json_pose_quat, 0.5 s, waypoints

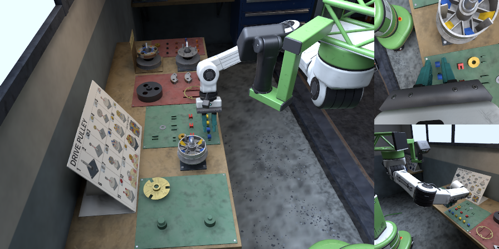R 704 103 70, -26 23 -94, 67 74 0, 26. Base. Camera 110 757 914, 54 -49 -68, -70 -72 -4
{"arm": {"position": [0.704, 0.103, 0.070], "rotation": [0.162, -0.353, -0.920, -0.061], "gripper": 0.026}, "base": [0.000, 0.000, 0.000]}

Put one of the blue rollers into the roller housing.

{"arm": {"position": [0.704, 0.101, 0.042], "rotation": [0.163, -0.350, -0.920, -0.061]}}
